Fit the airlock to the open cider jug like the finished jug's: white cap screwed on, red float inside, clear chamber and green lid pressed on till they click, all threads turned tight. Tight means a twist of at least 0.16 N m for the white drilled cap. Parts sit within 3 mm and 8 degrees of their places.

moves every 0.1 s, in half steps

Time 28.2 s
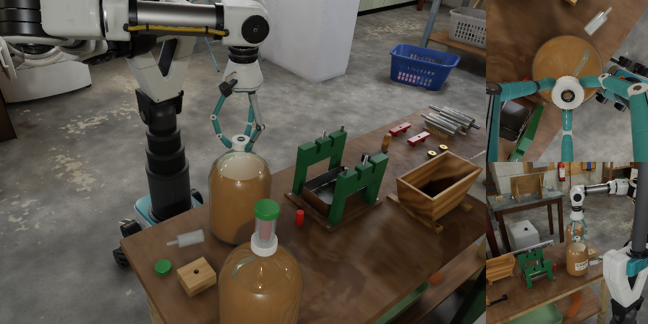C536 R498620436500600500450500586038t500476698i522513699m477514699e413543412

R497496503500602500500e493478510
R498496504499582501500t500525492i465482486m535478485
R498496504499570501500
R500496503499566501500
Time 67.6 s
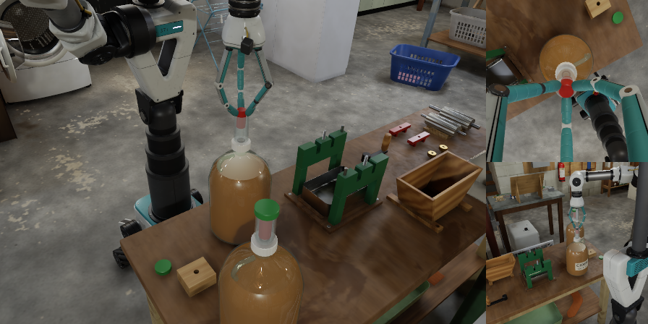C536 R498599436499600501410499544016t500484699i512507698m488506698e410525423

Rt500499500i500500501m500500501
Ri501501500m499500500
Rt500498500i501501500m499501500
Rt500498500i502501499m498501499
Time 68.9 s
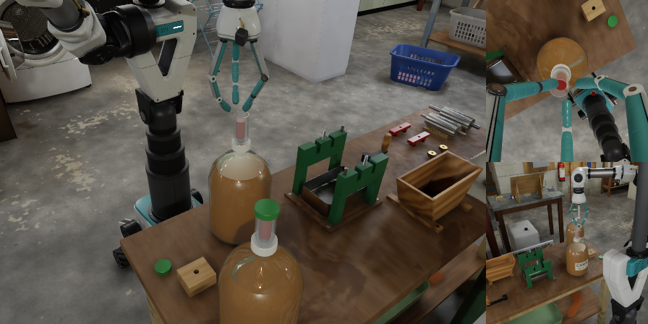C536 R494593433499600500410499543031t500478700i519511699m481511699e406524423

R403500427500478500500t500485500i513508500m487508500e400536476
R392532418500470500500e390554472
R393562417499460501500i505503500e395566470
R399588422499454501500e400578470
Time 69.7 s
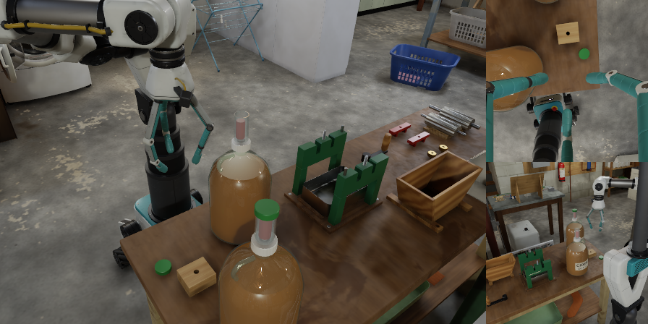C536 R464616408499600500400499501061t500463700i532519699m468519699e376545414

R447648459500444500500e449588485
R457652466500446500500e458590485
R465656472499450499500e468586486
R471658478499454499500
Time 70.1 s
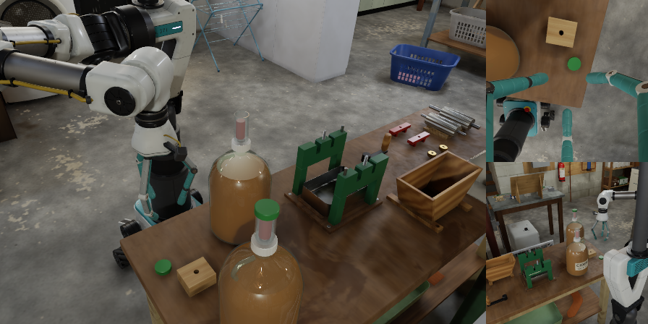C536 R456641401499600501404500470061t500463700i532519699m468519699e369559412

R478652485497458500500
R483640491497466500500
R490614495500474500500e502558490
R496582498500484500500
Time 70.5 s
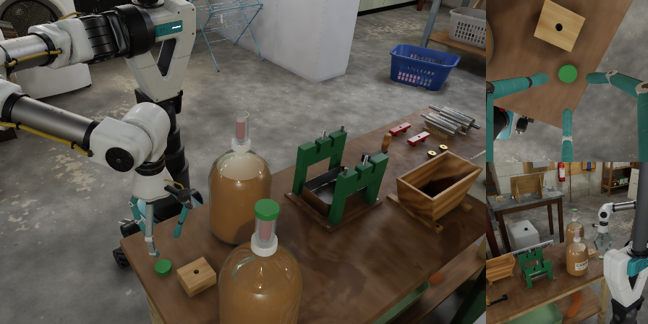C536 R453664399499600500413499451061t500463700i532519699m468519699e369568410

R497550500
hold
hold
hold
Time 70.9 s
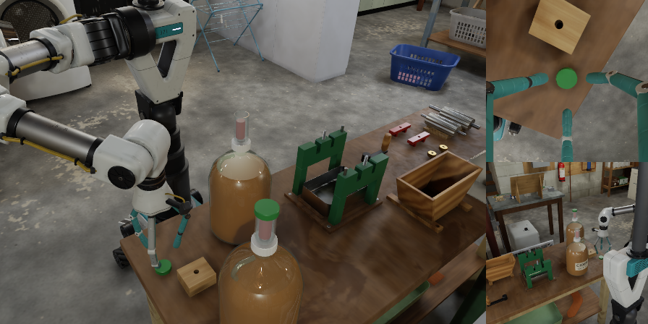C536 R453671399499600500415499448061t500463700i532519699m468519699e369572409

hold
hold
R501508504t500503500i498499500m502499500
R501518504t500504499i496498499m503498499
R501534504499500499500t500512497i486492497m514492497
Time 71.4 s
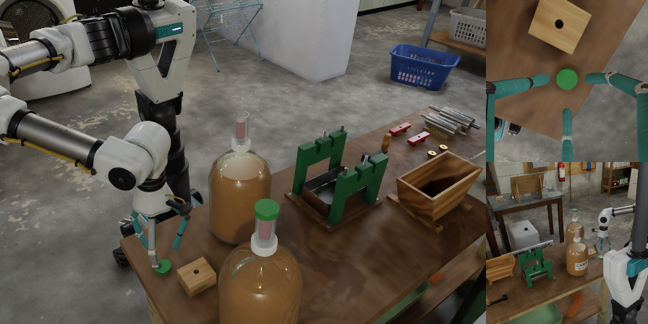C536 R453672399499600500414499448057t500466699i530518699m470518699e369572409

R500546503500500497500t500501500i500499500m500500501
R500550503i503501501m497501501
R500550503m495503502
R501538501
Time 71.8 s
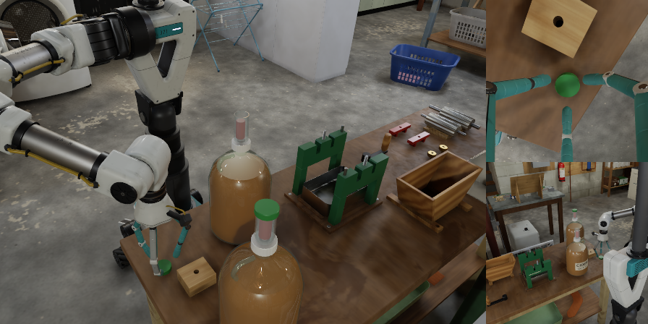C536 R453680399500600500414500448053t500467699i528516699m471517699e370575408

R500528503
R500514503
hold
hold
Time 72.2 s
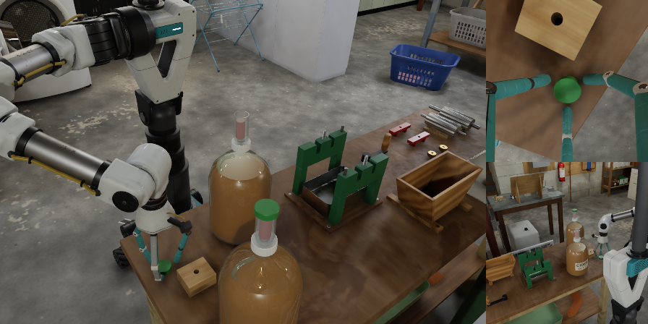C536 R453684399500600500414500448053t500467699i529516699m471517700e371577408

Rt500503500i498499500m503498500
Rt500505500i496498500m505497500
Rt500505500m505497500
Rt500504500i496498500m504498500
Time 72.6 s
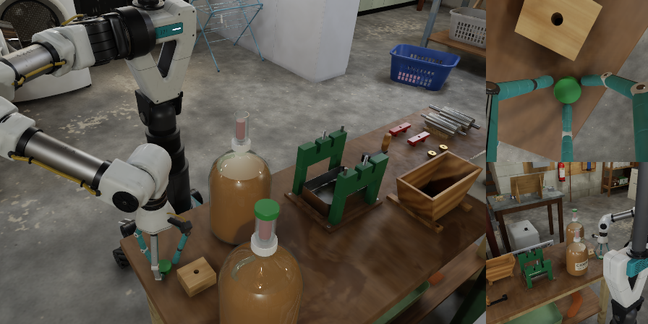C536 R453684399500600500414500448044t500472699i525514699m476514700e371577408

Rm504498499
Rt500510497i488493497m512492496
Rt500503500i497499500m502498500
Rt500502500i497498500m503498500
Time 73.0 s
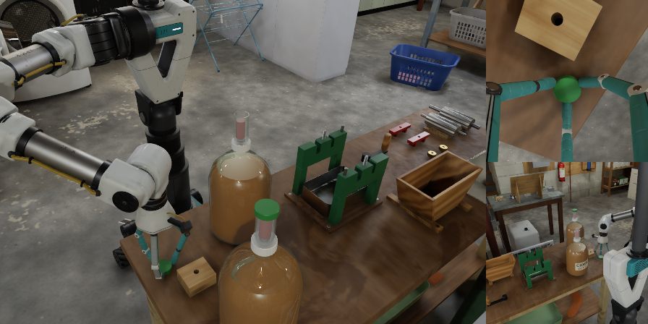C536 R453684399500600500414500448036t500476699i522513699m480512699e371577408

Rt500511497i485491495m515492495
Rt500521493i474484490m527485489
Rt500524491i470482487m530483487
Rt500523493
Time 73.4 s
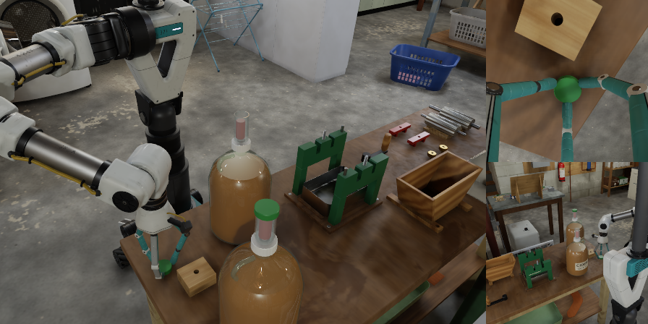C536 R453684399500600500414500448033t500478698i521513699m481511698e371577408

Rt500522493
Rt500521493i471480487
hold
hold
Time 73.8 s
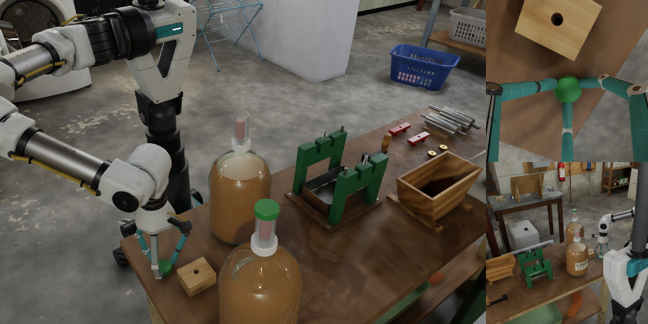C536 R453684399500600500414500448033t500478698i521513699m482511698e371577408

R500484506
R501466510
R501428524e481474509
R500396541
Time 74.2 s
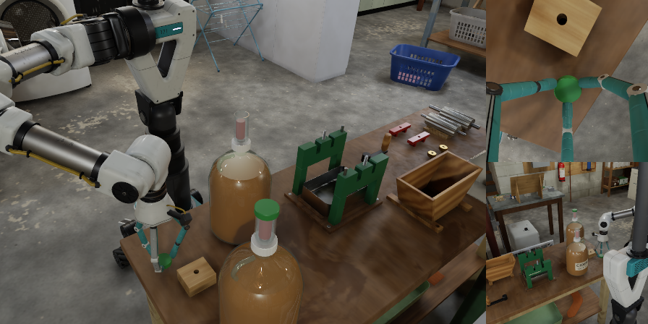C536 R453678400501600500414501448033t500478698i521513699m482511698e370575408

R501366559
R504354576
R513348584
R519346590m529484488e505446509
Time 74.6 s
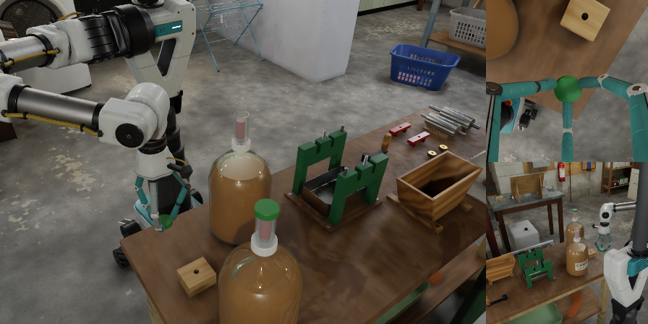C536 R454655412501600500414501448033t500478698i521513699m482511698e366569411

R530346590
R537348589
R547350585
R557350581e566422503
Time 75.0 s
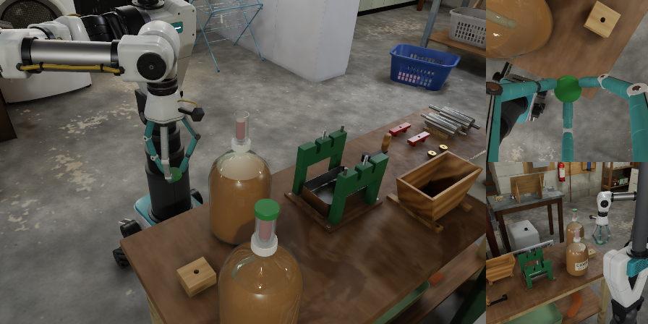C536 R460630426501600499414501448033t500478698i521512699m482512698e371558411

R570352574e580416506
R580354567e589412512
R592360559501500501500e601416517
R602366549e606422521
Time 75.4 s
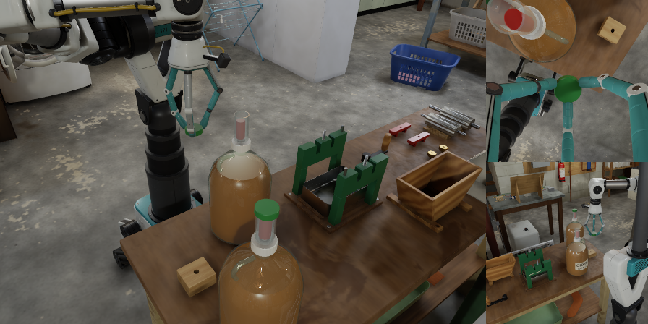C536 R473607436500600500414500448033t500478698i521512699m482512698e386543413

R605380538e605432524
R601400528500500500500e597444527
R580430518
R556458510
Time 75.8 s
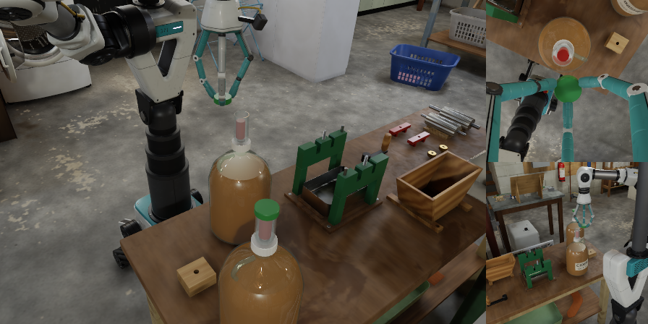C536 R489592440499600500414499448033t500478698i521512699m482512698e403532417

R531478506
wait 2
R500498503
Rt500521494i469481487
hold
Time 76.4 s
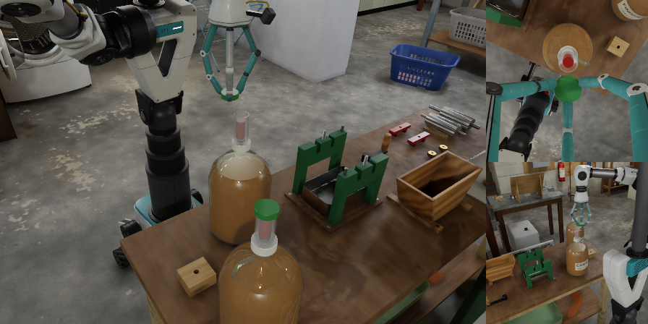C536 R491590440500600500414500448033t500478698i521512699m482512698e407531418

R503500500500500497500
R509504495502500496500
R515510486504500493500
R523518478507500487500
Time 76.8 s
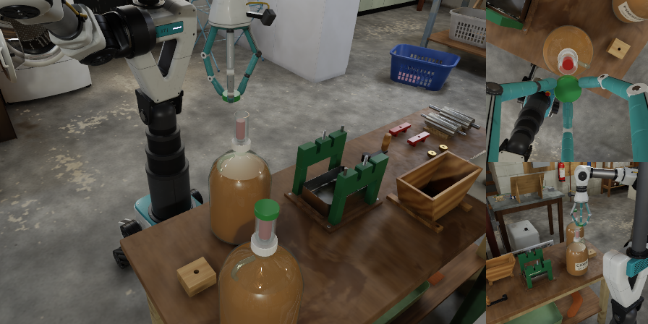C536 R493591439502600501414502448033t500477698i521512699m482512698e406532418

R525526477507500487500
R520530481506500489500
R513528488
R507524496502500496500
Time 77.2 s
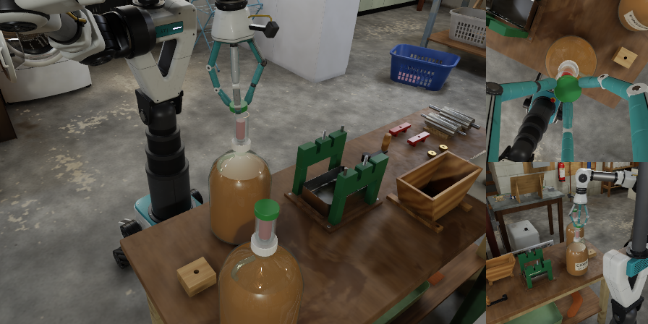C536 R496596436508600505415509448033t500477698i521512699m482512698e405537415

R504516502500498497500
R503512506499496499500
R504510507499490499500
R507506507499486499500
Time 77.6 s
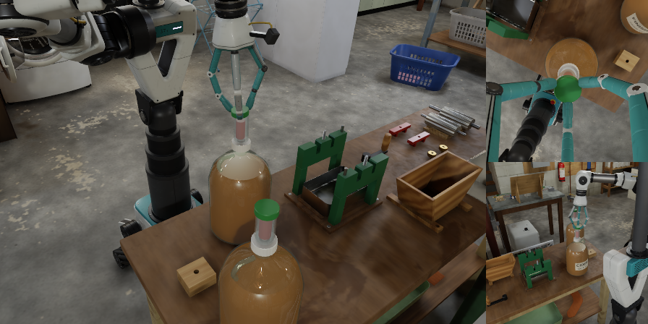C536 R497598436509599505416510447033t500477698i521512699m482512698e405538414

R507504507497482500500
R507500507497480500500
R507498507496478504500
R507500507494478508500
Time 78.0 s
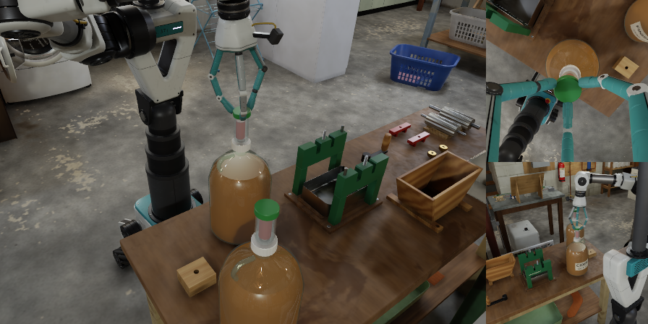C536 R498599436508600505422509438033t500477698i521512699m482512698e406539414

R507500507491478511500e529488508
R506500506491480511500t501520494i469480486e531488509
R504502504493482510500e524490508
R501504504496484507500
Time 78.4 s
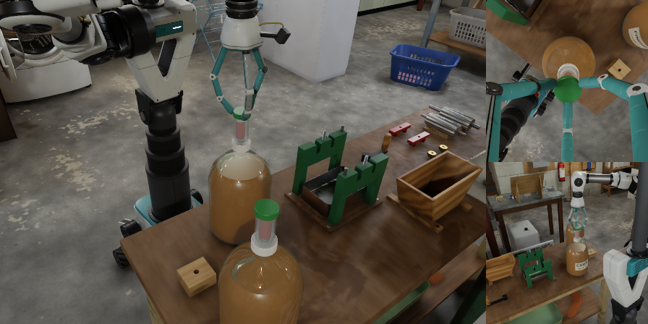C536 R498599437502600501430502429033t500477698i521513699m482511698e411537415

R500506503497488503500
hold
hold
R500500503
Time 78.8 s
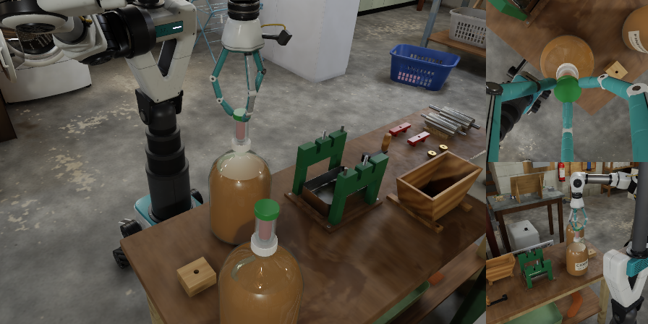C536 R498600436500600500434500425033t500477698i521512699m482511698e412537415

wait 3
R500504503
R500508503
R500512503
R500516503
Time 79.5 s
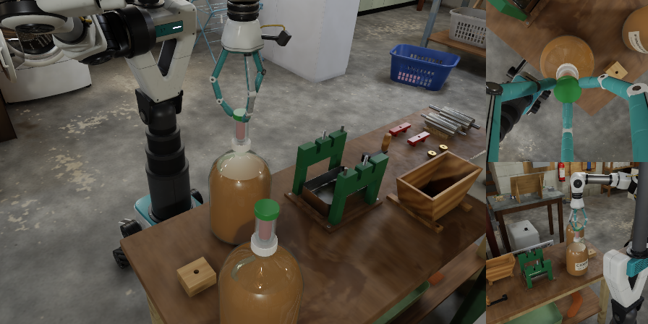C536 R498601436501600500433500425033t500477698i521512698m482511698e412537415

R501516501i470480487
R501518501
hold
hold
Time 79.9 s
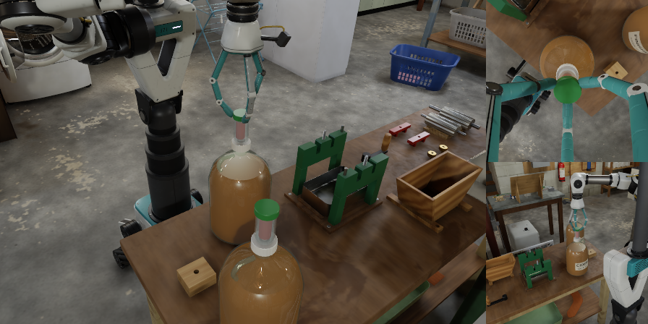C536 R498601436501600499433500425033t500477698i521512698m482511698e412537415

R501510501t500523492i471483488m528483488
R501502501
R501496501
R500490503
R500490503
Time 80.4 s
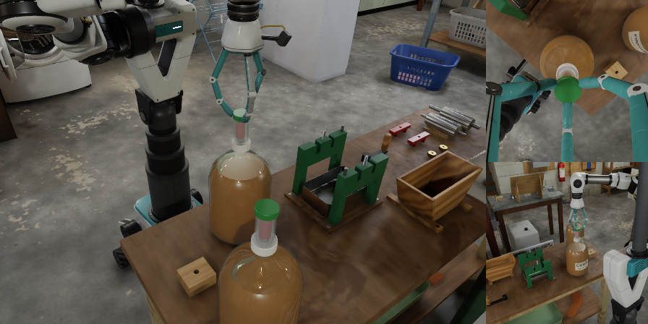C536 R498601436500600500434500425033t500477698i521513698m482511698e412537415

hold
hold
R498498504
hold
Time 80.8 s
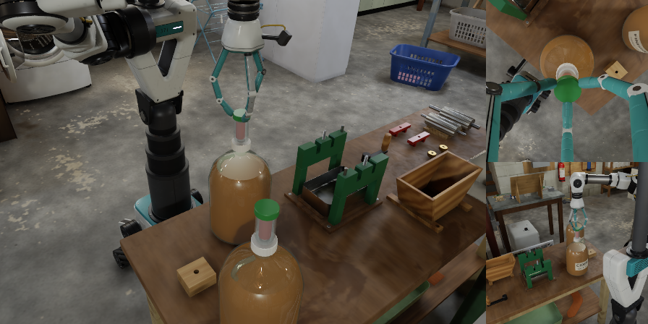C536 R498601436500600500434500425033t500477698i521513698m482511698e412537415

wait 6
Rt500521494i472482489m527485489
Rt500510498i486491496m513492496
Rt500500499i500500501m500500501
Rt500499500i501501500m499500500
Rm499501499
Rt500499500i501501499m499501499
Rt500498500i502502500m498502500
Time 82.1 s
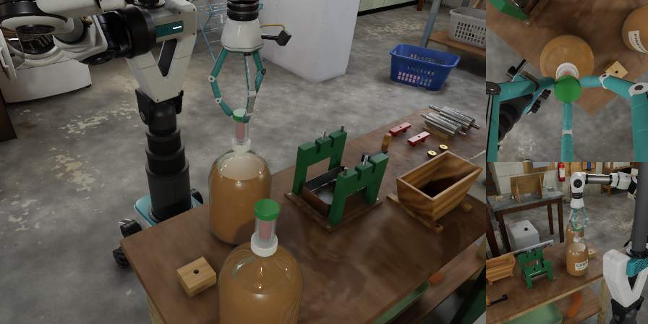C536 R498601436500600500433500425038t500475698i523514699m480513698e412537415

Rt500491500i506504500m492504500
Rt500492501m492504501
Rm494503501
hold
R500492503
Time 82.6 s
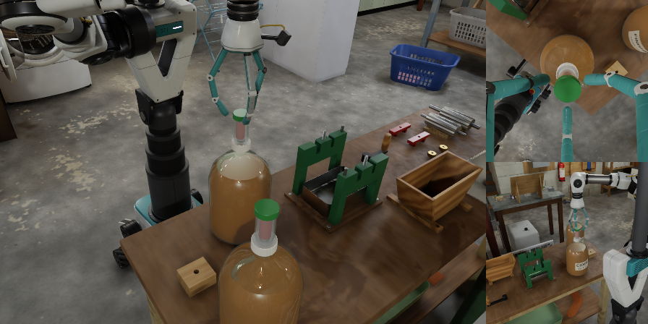C536 R498601436500600500433500425055t500466699i529518699m471517699e412537415

R503484503m499500500
R503470503
R503454503t500499500i501500500m498500500
R500436503t500495500i505502500m496502500
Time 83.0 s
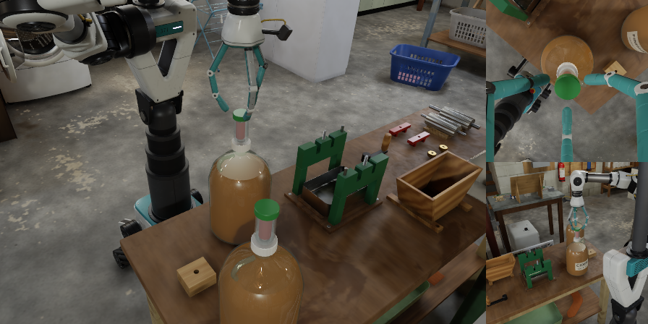C536 R498597436500600500434500425056t500466699i529518699m470517699e412536416

R500418503
R498408504
R501404504m499501500e506464524
R501416504
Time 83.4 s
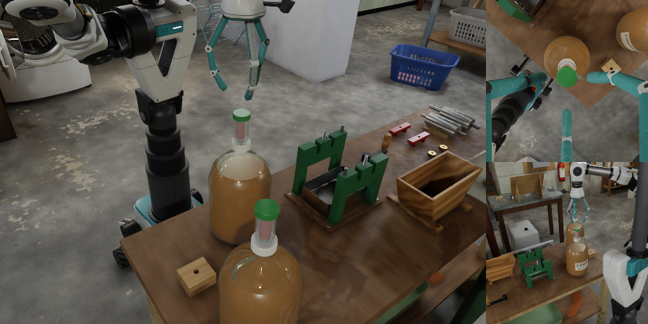C536 R498583436501600500434500425065t500461699i534520699m467519699e413531419

R500434506
R500458503
hold
R500490503
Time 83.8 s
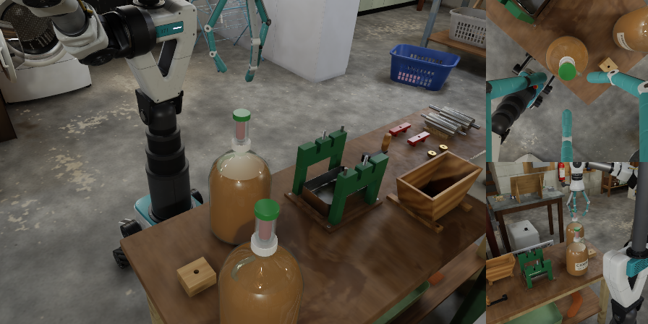C536 R498575436501600500433500425065t500461699i534520699m467519699e414528421

hold
hold
hold
hold
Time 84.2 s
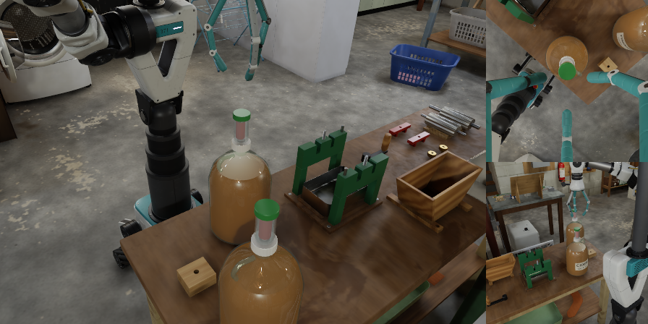C536 R498575436500600500434500425065t500461699i534520699m467519699e414528422

hold
hold
hold
hold
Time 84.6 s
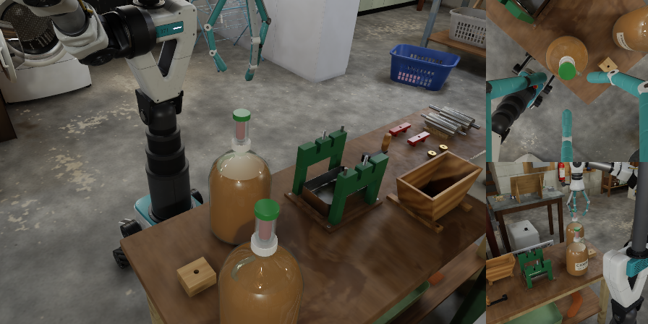C536 R498575436500600500433500425065t500461699i534520699m467519699e414528421

done
